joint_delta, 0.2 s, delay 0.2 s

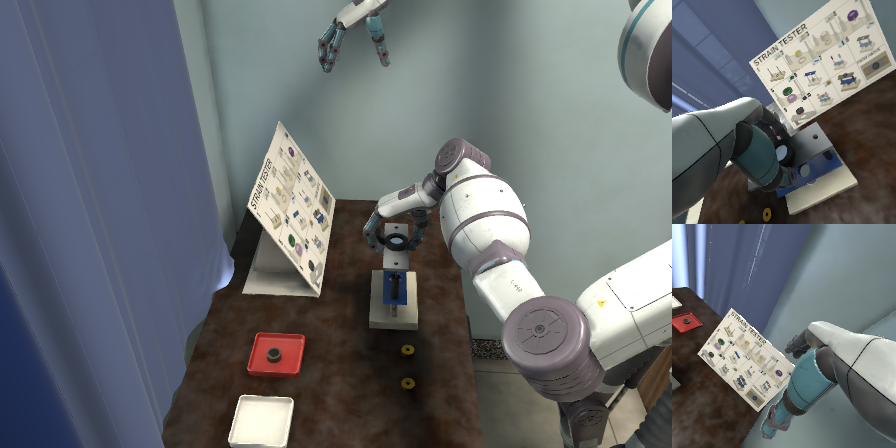R joints -4 146 -36 109 33 17 101, 529 -626 469, 0 0 -100, 100 0 0, 119, tips 21 -14 152, 30 130 154, 6 130 155. L joints 66 5 -87 104 20 -91 79, 505 -276 181, 2 -1 -100, -97 25 -2, 49, tips 21 -24 153, 34 -93 155, 9 -93 154. Torso joints 560. Base. Camera 786 710 976, -12 -80 -59, -99 16 -2

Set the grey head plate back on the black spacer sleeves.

L494501496495493507501485t501483497i499509499m500508498 B500500500
